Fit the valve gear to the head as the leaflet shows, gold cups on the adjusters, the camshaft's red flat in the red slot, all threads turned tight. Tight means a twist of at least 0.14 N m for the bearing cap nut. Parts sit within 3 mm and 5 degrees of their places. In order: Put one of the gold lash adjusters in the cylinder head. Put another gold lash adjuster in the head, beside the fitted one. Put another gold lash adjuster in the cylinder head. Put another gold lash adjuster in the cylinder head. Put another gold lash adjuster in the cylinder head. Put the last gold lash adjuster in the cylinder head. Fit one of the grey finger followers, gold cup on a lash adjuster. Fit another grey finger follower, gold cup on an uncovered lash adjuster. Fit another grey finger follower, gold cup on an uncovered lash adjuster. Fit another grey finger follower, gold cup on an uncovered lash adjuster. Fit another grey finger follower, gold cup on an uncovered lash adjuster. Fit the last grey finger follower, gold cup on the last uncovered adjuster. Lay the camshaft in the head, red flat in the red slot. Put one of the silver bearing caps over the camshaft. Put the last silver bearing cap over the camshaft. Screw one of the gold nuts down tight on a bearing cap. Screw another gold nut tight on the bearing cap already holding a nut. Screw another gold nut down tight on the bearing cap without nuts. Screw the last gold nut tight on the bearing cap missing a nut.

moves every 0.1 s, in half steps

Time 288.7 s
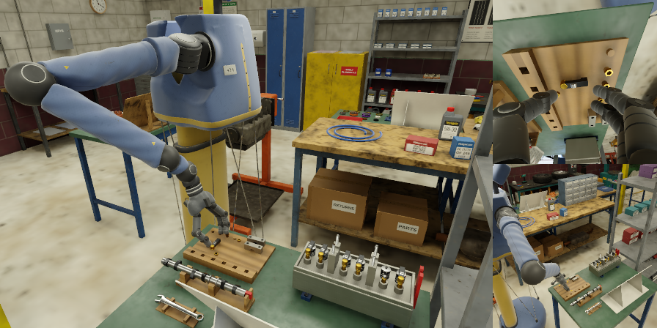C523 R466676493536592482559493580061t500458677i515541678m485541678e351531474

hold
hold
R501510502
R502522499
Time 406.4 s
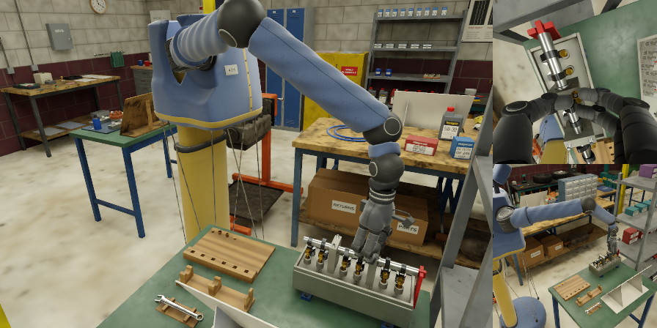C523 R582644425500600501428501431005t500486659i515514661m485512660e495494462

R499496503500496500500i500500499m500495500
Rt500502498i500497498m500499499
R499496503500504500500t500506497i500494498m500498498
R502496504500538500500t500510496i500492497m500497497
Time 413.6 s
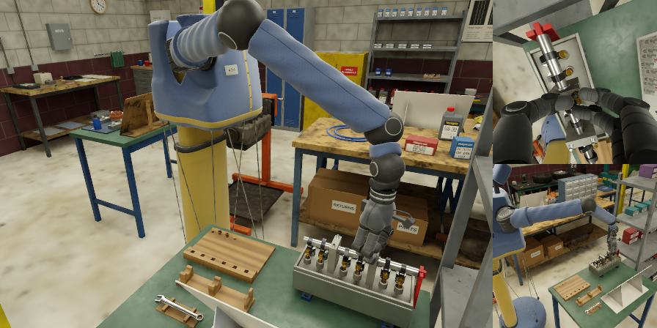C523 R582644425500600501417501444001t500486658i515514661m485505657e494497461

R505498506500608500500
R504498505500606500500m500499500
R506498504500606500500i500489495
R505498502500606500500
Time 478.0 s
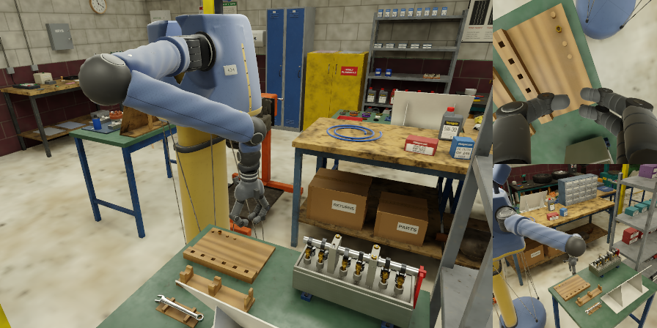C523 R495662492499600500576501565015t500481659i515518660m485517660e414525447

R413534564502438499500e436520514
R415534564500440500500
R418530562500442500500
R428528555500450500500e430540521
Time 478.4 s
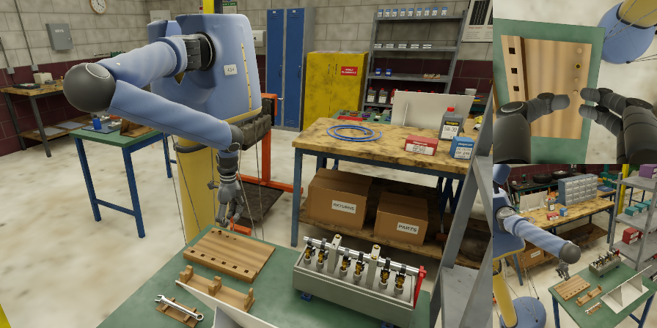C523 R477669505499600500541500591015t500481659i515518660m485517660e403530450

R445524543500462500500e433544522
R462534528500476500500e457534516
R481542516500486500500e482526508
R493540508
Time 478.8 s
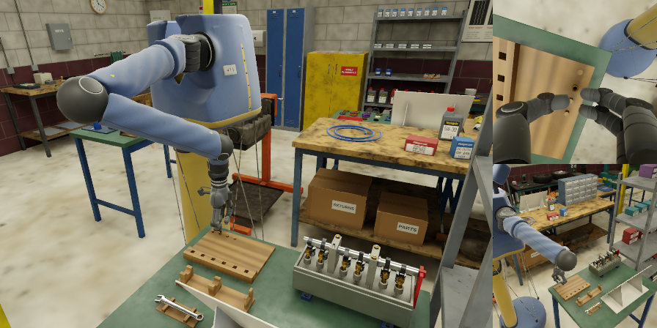C523 R470678510500600500525500597015t500481659i515518660m485517660e396538452

R499530503
R499516503500500500500
hold
hold
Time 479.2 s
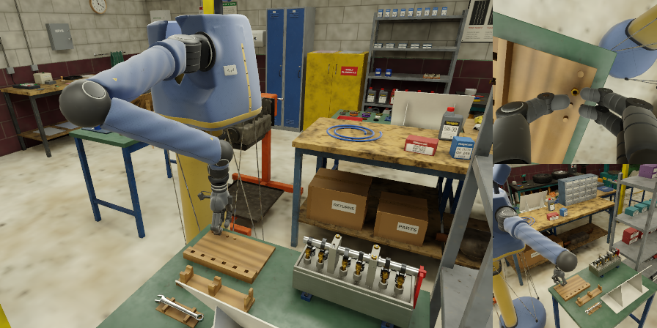C523 R470681510499600500525500597015t500481659i515518660m485517660e396540452

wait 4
R501498502
hold
hold
R501504502
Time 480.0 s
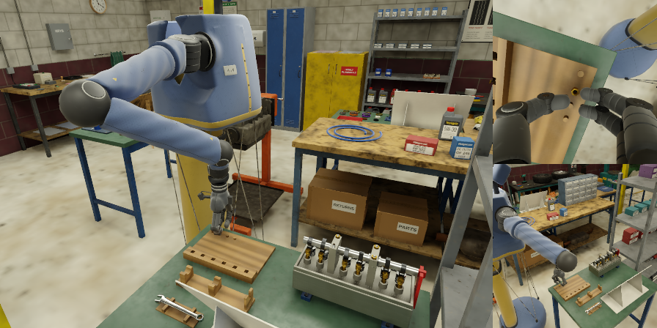C523 R470681510500600500525500597015t500481659i515518660m485517660e396540452

R501512502
R501516502
R501514502
R499506503
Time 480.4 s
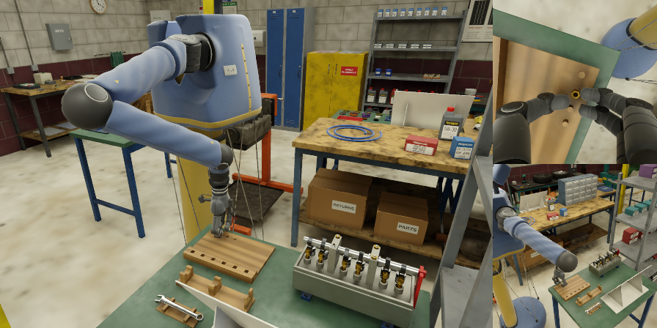C523 R470685509499600500525500597015t500481659i515518660m485517660e397542452

R499500503
hold
Rt500504500i500495500m500496501
Rt500505500
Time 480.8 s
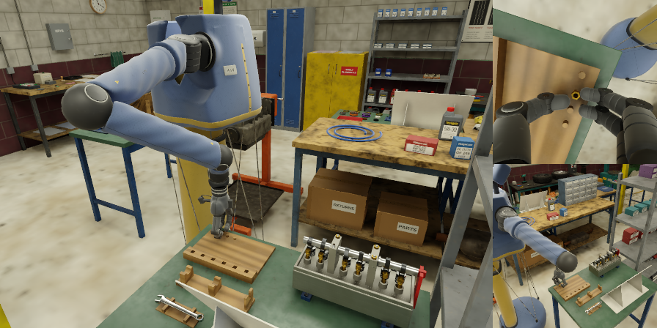C523 R470685509499600500525500597014t500481659i515517660m485517660e397542452

Rt500505500i500495500m500495500
Rt500504500i500495500m500494500
Rt500499500i500499500m500494500
Rm500495500
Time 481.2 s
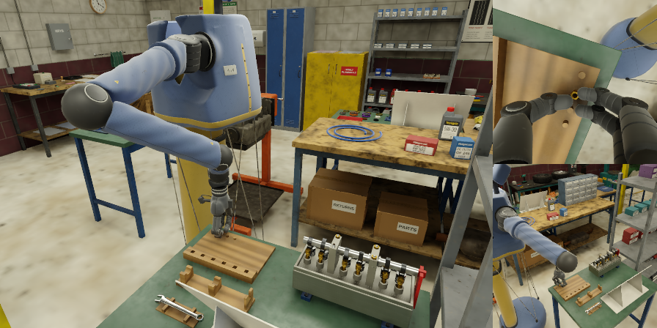C523 R470685509499600500525500597005t500485660i515513661m485510661e397542452

Rt500501498i500498498m500500499
Rt500504498i500497498m500500498
Rt500506497i500495498m500498498
Rt500506497
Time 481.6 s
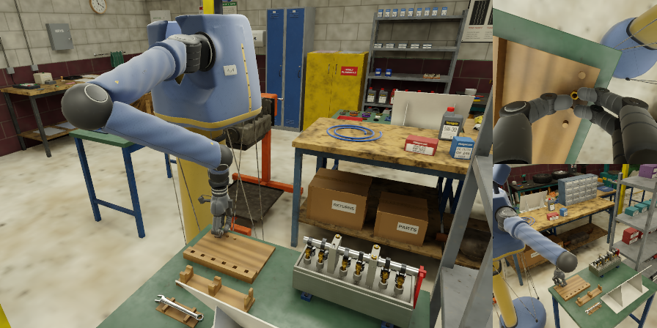C523 R470685509499600500525500597004t500485659i515513661m485509659e397542452

Ri500494497
hold
Ri500493497
hold
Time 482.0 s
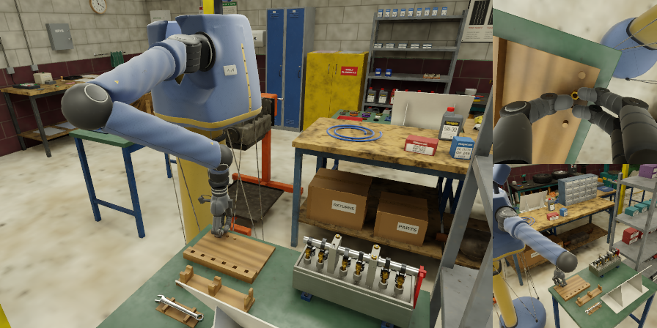C523 R470685509499600500525500597002t500485659i515513661m485507658e397542452

hold
R501484502
R503470501500498500500
R510456498500490500500
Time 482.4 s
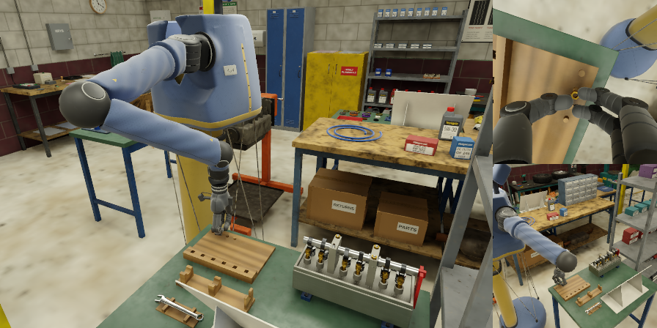C523 R471681509500600500523500597002t500486659i515513661m485507658e396541452

R517450490500482500500e493472499
R529456478500468500500e505472497
R543464465498454501500
R558466453499440503500
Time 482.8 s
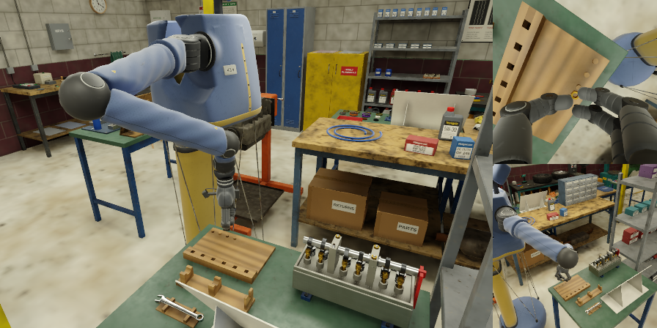C523 R478672503500600500495500600002t500486659i515513661m485507658e398536451

R567464445501430502500
R575460439500422500500e537472490
R578458435498418501500e547468487
R580458435498416501500e547470487
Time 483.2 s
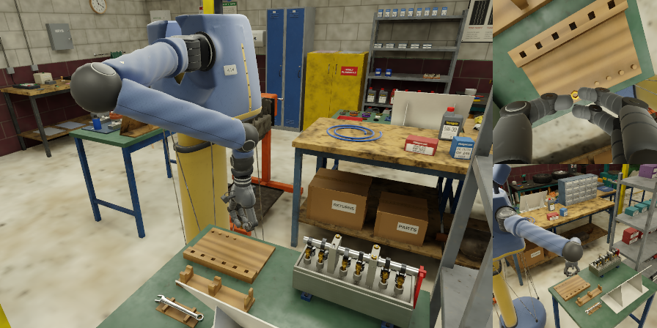C523 R495664489500600500440500580002t500486659i515513661m485506658e408530448

R581458436500416500500e544474491
R579458437500416500500e543470489
R578458435497416499500e547470492
R577458434497418499500e548472493
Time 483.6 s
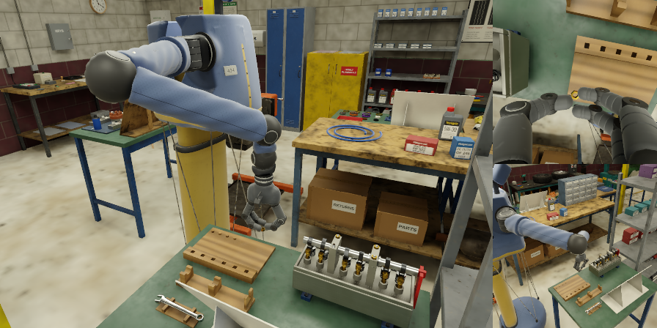C523 R512656474500600500404500529002t500486659i515513661m485506658e419523446

R578456435497418499500e550468494
R578458435497416499500e556470496
R578458435499416498500e556472498
R576458436500416500500e559474499
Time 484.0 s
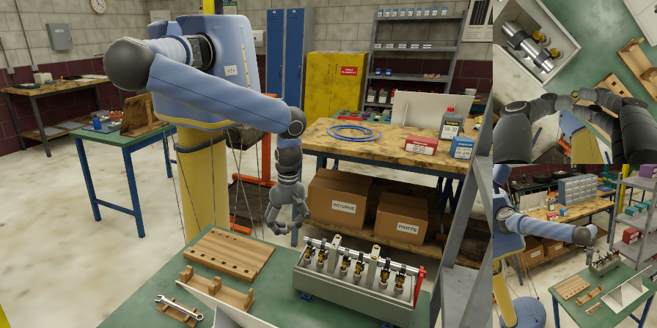C523 R529647460501600501406501467002t500486659i515513661m485506658e431516446

R576456436497416499500e564468501
R576458436497416499500t500504498i500492496
R575458439497418499500
R569462444497426499500
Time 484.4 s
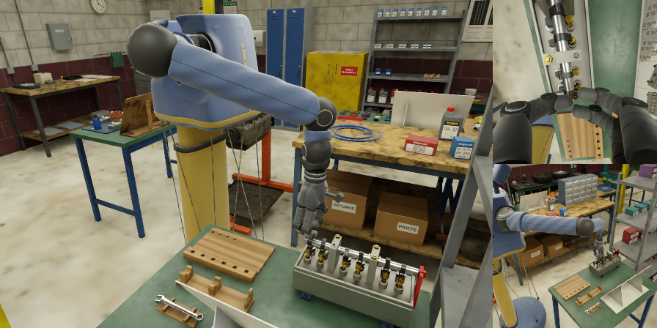C523 R546639446501600501443501418002t500485659i515513661m485506658e445509446

R560466453498436501500
R547474463498448501500e550478508
R536482472497460499500e541482508
R521502484499476498500
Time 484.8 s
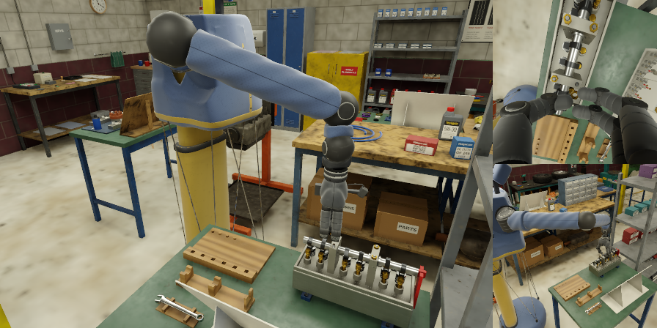C523 R556635438501600501475501403002t500485659i515513661m485506658e456503448

R510524493500488500500
R503532497498494501500
R503528501
R502512504
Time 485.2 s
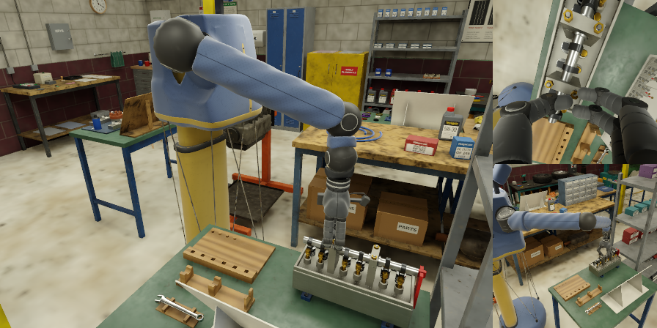C523 R557642437500600501479501402002t500485659i515513661m485506658e460506449

hold
R498496505
hold
hold
hold
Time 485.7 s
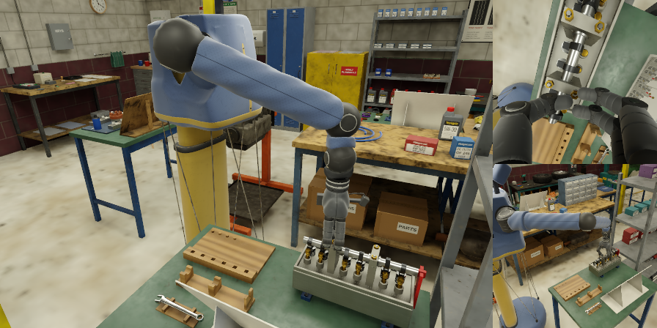C523 R557642437500600500479500402002t500485659i515513661m485506658e460507448

R499500503
R497504503
R497506503
R499506503
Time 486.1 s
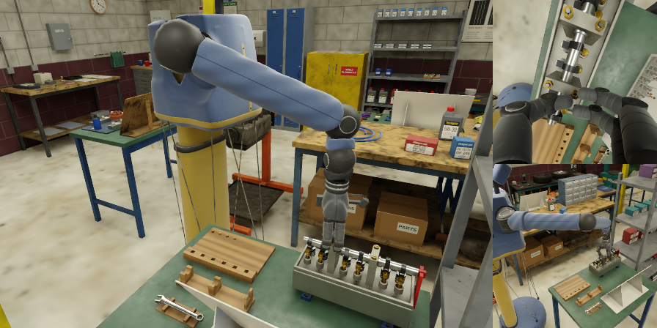C523 R557643437500600500479500402002t500485659i515513661m485506658e460507448

hold
hold
hold
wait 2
R503500505502540499500t500507497i500490495m500498499
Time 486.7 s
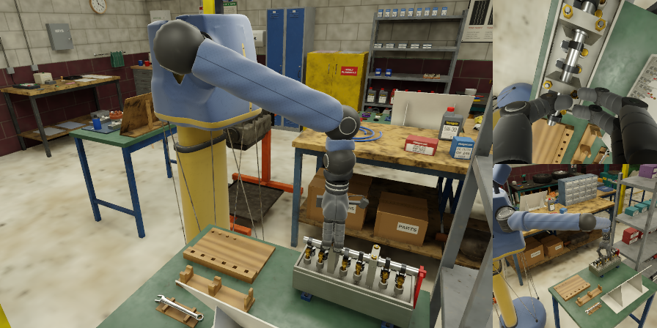C523 R557644437500600500479500402002t500485659i515513661m485506658e460508448

R504500509502582499500t500509496i500489494m500497498
R504498509502600499500
R506500508500600500500e497530497
R507500506500600500500i500488493m500499500e502526499
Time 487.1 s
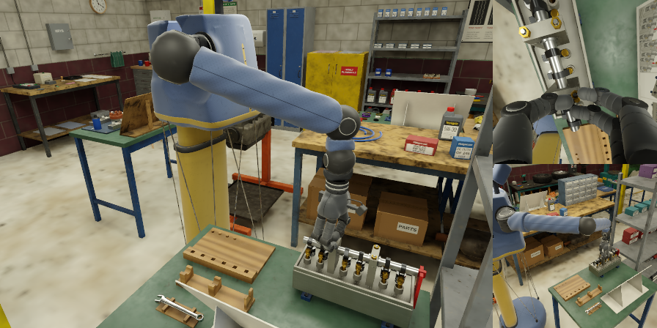C523 R557644438501600501423501436000t500486659i515513661m485504657e458513448

R509500505500600500500
R508500503501600502500
R507500501501600502500
R507500501500598500500
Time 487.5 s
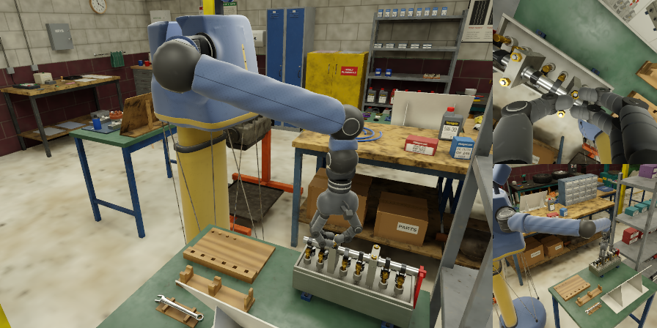C523 R559644438500600500400500505000t500486659i515514661m485503657e458519447

R506500499500598500500
R504500498500600500500e506522499
R504500498500600500500
R504500498500600500500
